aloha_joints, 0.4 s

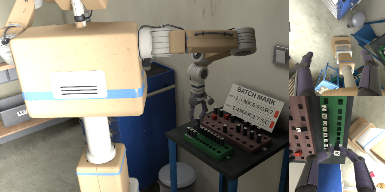R joints 72 84 -107 134 -65 -25 4, 176 -417 124, 1 0 -100, -64 77 -1, 8, tips 0 -12 145, 0 12 146. L joints 126 3 -110 84 -77 37 -102, 397 99 388, 0 0 -100, 0 -100 0, 126, tips 0 75 146, 0 -74 147. Torso joints 705. Base. Camera -1059 -342 859, 89 11 -44, 9 -99 -8
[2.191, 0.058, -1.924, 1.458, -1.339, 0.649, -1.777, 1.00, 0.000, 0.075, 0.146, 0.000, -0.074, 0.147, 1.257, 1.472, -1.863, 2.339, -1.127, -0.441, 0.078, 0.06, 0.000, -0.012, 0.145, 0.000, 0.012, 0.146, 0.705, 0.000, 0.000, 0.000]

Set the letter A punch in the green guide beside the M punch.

[2.191, 0.059, -1.924, 1.460, -1.338, 0.648, -1.776, 1.00, 0.000, 0.075, 0.146, 0.000, -0.074, 0.147, 1.140, 1.427, -1.920, 2.248, -0.949, -0.511, -0.030, 0.00, 0.000, 0.007, 0.135, 0.000, -0.018, 0.130, 0.705, 0.000, 0.000, -0.001]
